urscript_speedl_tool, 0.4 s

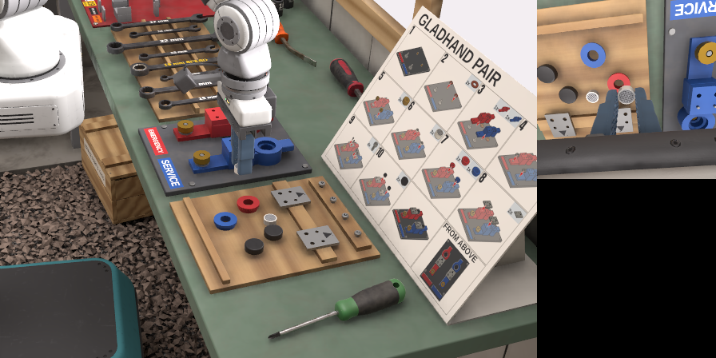R -3 688 1035, 1 100 -1, -34 1 94, 19. Base. Camera 775, 3 57 82, 100 -5 0

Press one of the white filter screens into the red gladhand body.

speedl(in_tool([-0.084, 0.215, 0.000, 0.00, 0.00, 0.00]), a=5)
rq_move(220)
set_base([0.000, 0.000, 0.000])
